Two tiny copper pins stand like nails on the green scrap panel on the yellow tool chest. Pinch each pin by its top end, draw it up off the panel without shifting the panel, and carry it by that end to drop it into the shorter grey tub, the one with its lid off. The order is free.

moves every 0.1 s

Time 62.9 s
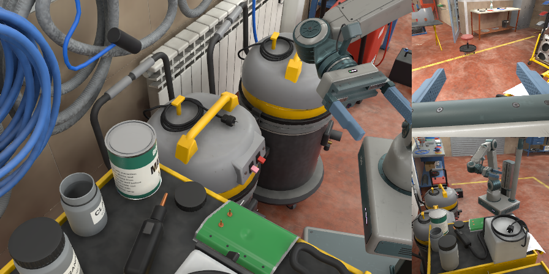C545 R577621376539515409409491459110e635584446

R500500500500500500460
R497503501501502500460
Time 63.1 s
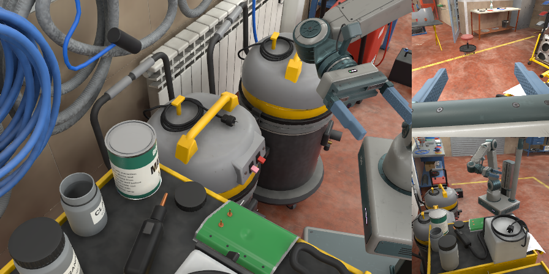C545 R577621376539515409409491459088e635584446

R492508503503505499460
R485516506506509498460
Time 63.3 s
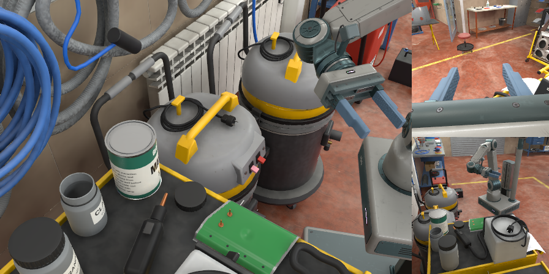C545 R575623376535517408407493463051e635584446

R479523508508513497460
R474528509510516496484
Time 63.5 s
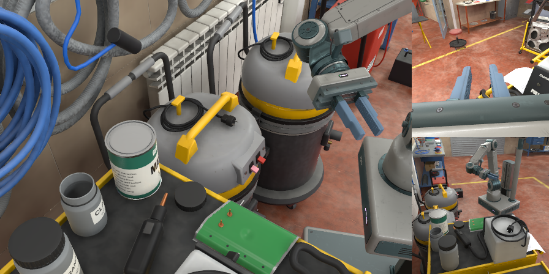C545 R570628378527522406404497472020e635584446

R473529510511517496500
R472530511511517496500
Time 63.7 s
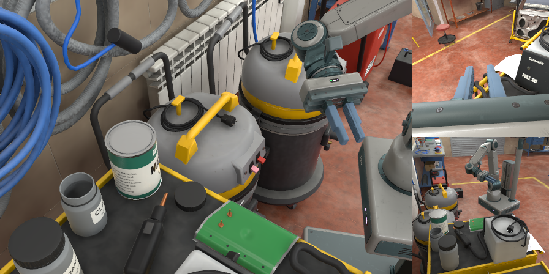C545 R564634380516528405401502484020e635584445

R472531511511517496500
R471531511511517497500
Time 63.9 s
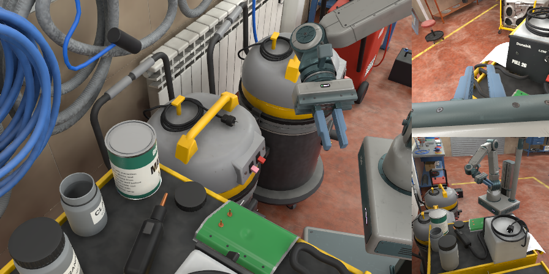C545 R559641382506535406400506496020e635584443

R472530511511517497500
R472530513511518496500
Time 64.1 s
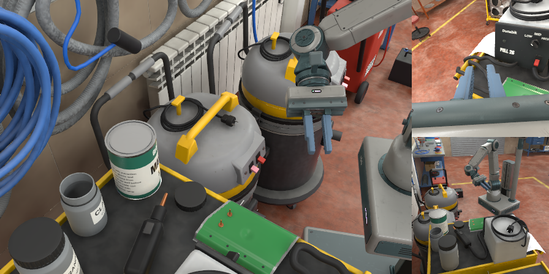C545 R553647385496542409401508508020e634584441

R472530513511518496500
R472530513511518497500
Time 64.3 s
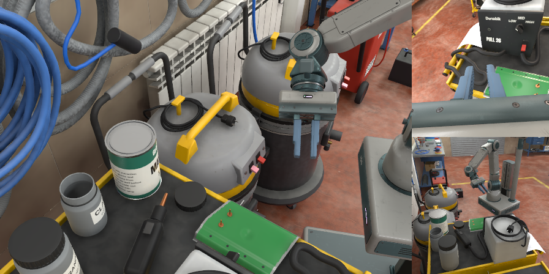C545 R547653387486549414403510521020e633584439

R472531512511517497500
R473531512511517496500
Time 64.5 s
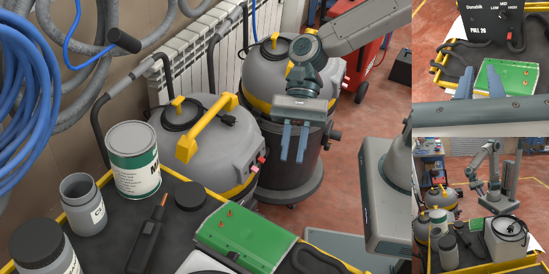C545 R542659390477555420406510533020e632584436

R473531511511518496500
R473531510511518496500
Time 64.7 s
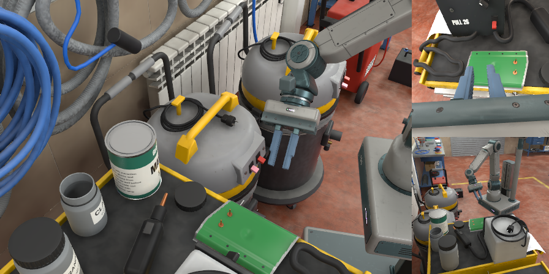C545 R536666392470562428412510546020e630584433

R474532509511517496500
R474533506512517496500e485504469
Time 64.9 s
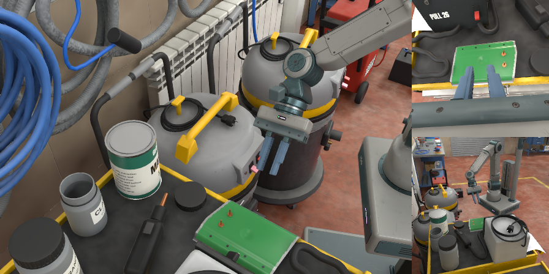C545 R531672394464568436418509556020e627584428

R476533503512517497500e485506466
R478531499511517497500
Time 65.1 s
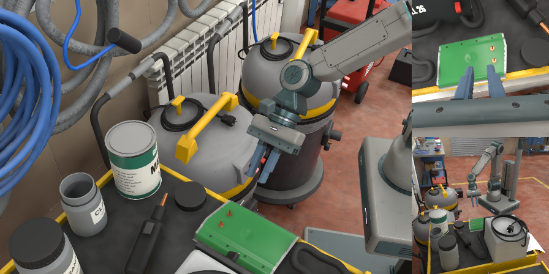C545 R526679394459574447425506566020e623585421

R479531497510517497500
R483526496508514497500
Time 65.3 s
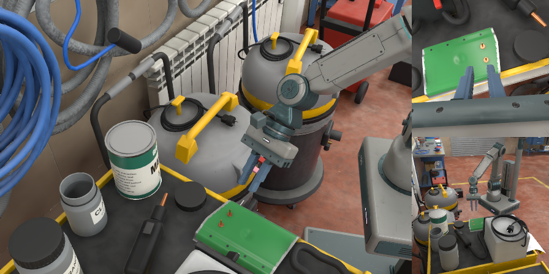C545 R522685393455578457434503575020e620587413

R489519496506510498500
R494510497504506499500
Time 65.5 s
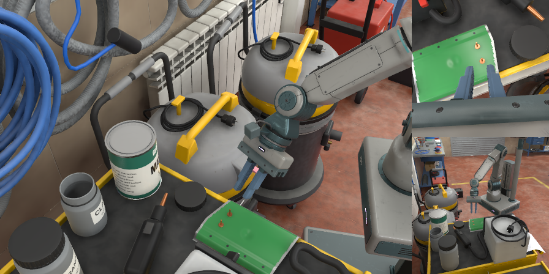C545 R520688393454580463438501579020e618589408

hold
R500501500
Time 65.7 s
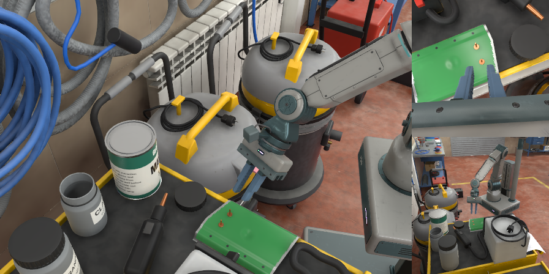C545 R520689392453581464439500580020e618590406

hold
hold
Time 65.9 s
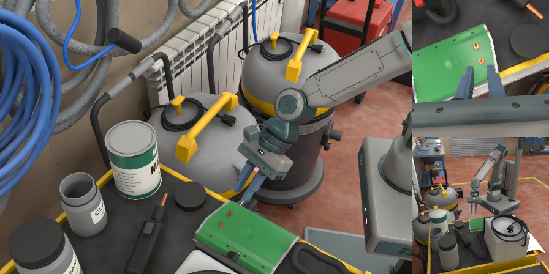C545 R520689392453581464439500580020e618590406

R496506497
R492513495
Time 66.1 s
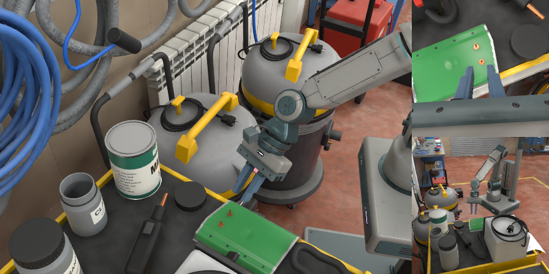C545 R519690392453581464439500579020e617590405

R488519493
R488519492
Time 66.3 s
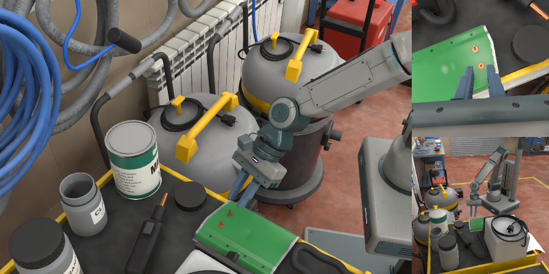C545 R516695390454581464439500579020e613592402

R490516493
R493512495
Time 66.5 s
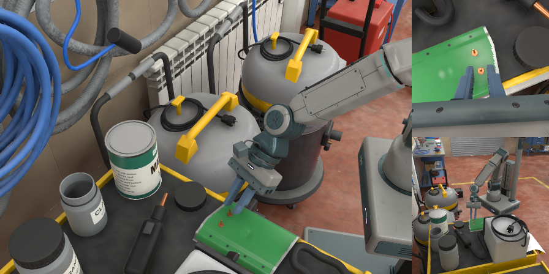C545 R514698389453581464439500579020e610595398

R496506498
hold
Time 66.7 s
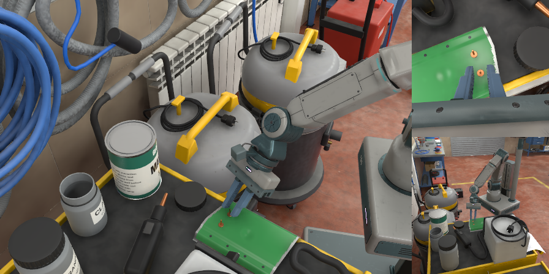C545 R513699389453581464439500579020e608596397

hold
hold
R501500500500500500480
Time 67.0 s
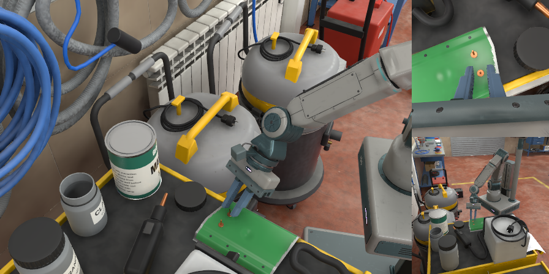C545 R513699389453581464439500579020e608596397

hold
hold
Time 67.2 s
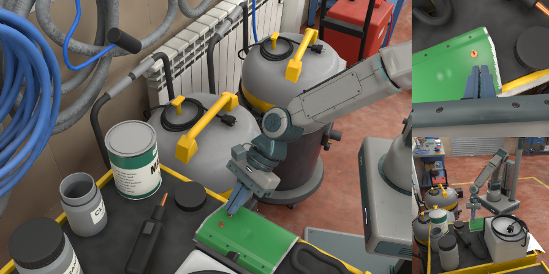C545 R514699388453581464439500579001e608596397

hold
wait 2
R500498501e500499497
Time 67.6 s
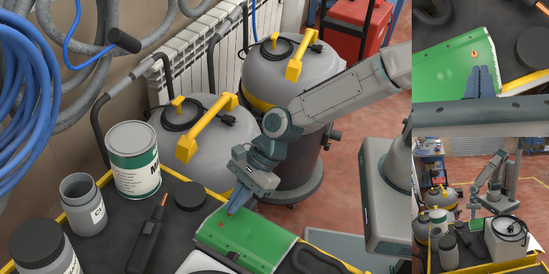C545 R514699388453581464439500579001e608596397

R500493501e500494497
R500485500e500486498
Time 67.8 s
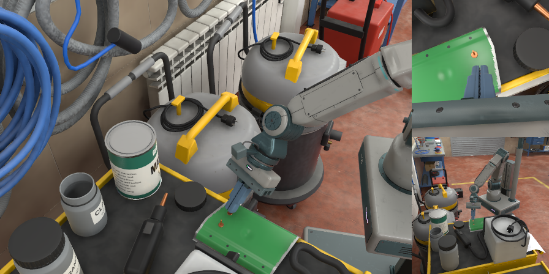C545 R514697389453581464439500579001e608595397

R500478500e501479500
R500472500e503475502
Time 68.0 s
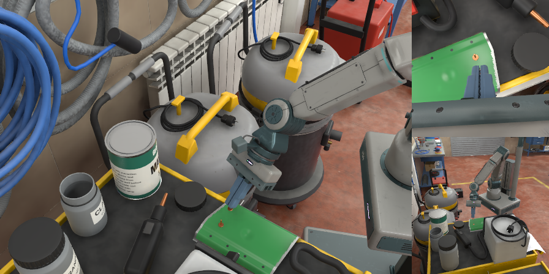C545 R514692389453581464439500579001e609591397

R500473500e503475502
R500476500e501477501
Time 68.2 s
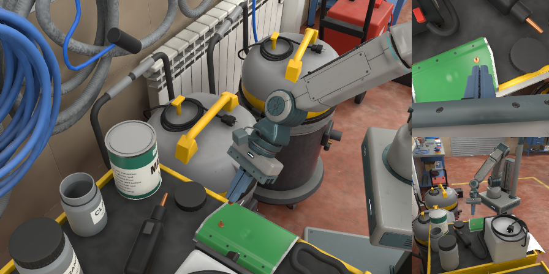C545 R514686389453581464439500579001e609585397

R499478500e500478500
R499479500e500478500
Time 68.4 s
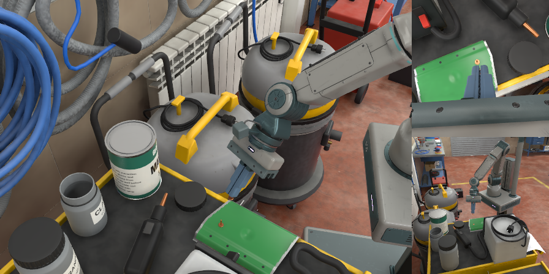C545 R514682388453581464439500579001e609581397

R500479501e500478500
R500479501e500478500
